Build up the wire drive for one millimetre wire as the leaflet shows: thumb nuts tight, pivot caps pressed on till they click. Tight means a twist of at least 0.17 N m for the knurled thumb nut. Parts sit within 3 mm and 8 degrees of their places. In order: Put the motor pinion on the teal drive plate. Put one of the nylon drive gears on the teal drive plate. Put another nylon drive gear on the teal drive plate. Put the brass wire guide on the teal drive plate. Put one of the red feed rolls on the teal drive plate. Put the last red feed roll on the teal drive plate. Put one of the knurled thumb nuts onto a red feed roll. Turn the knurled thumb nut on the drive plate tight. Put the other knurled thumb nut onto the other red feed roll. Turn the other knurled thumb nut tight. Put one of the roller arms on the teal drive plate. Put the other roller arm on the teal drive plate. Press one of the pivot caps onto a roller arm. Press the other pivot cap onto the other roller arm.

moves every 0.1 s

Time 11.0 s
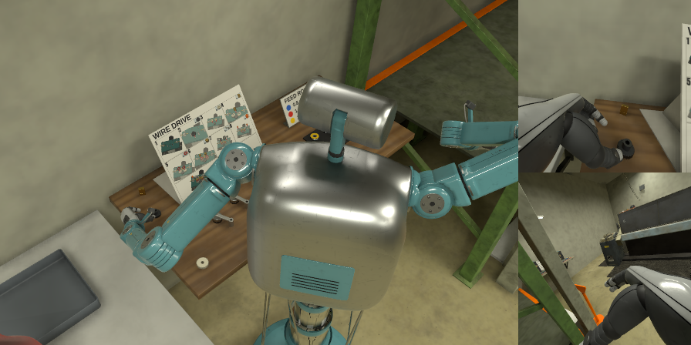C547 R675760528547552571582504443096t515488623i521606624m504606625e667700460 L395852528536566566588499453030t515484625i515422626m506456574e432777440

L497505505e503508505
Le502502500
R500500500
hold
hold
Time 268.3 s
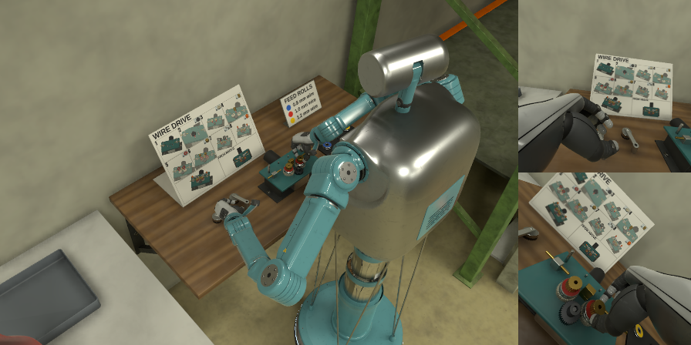C547 R535838585501600500424500565014t515526624i516566625m506543573e612778609 L477827515534567566589500454022t515471625i524434626m506435626e510769410

R501500501499465500500t499497501e519480519
R500499501500481501500t500498500
Rt500499500
R500500499499499500500
hold
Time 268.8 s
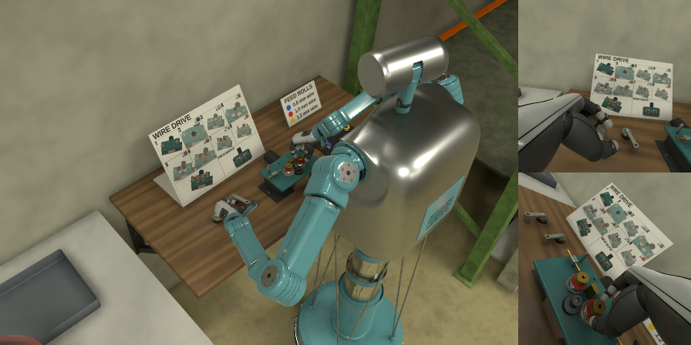C547 R535838585500600500410500544018t515524625i515569626m506544575e617773614 L477827515534567566589500454022t515471625i524434626m506435626e510770410

R500500501
Rt500504500i500497500
R499500499t500506500i500494500
R498500498501500500500t500506500
R499500498501501500500t500506500i500494500
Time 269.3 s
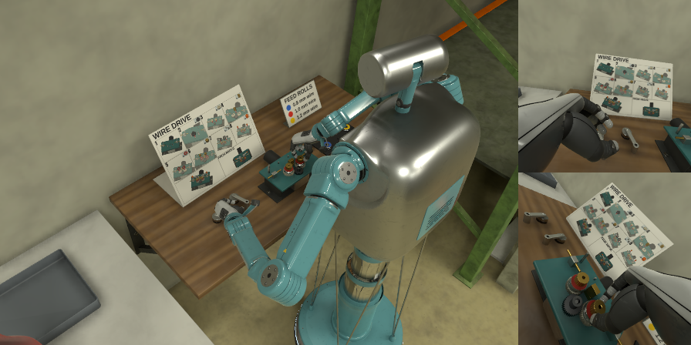C547 R535838585500600500410500544012t515528625i515565626m506544575e616773614 L477827515534567566589500454022t515471625i524434626m506435626e510770410

Rt501505499i501495499
R500500499500503500500t502517494i503483494m500500497
R499500499500506500500t503528489i505472488
R499500499500515500500t504533486i506468485m500500497
R499499499500524500500m500500497
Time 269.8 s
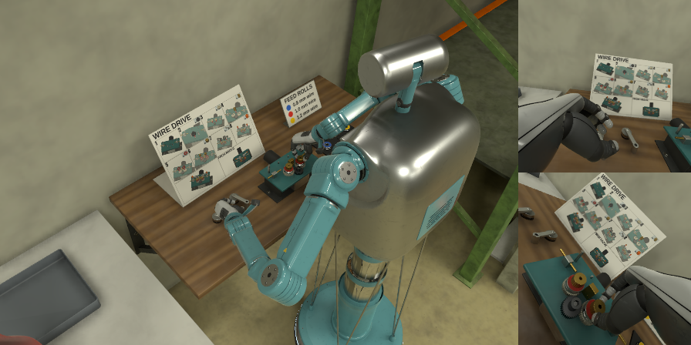C547 R535838585500600500416500554008t514530624i517562625m506544572e615775612 L477827515534567566589500454022t515471625i524434626m506435626e510770410

R499499498500530500500i505469485m500500497e483515484
R499499499500531501500t508532486m500500497
R499499499500521501500m500500497
R500499499500509500500
Rt515532486m500500497
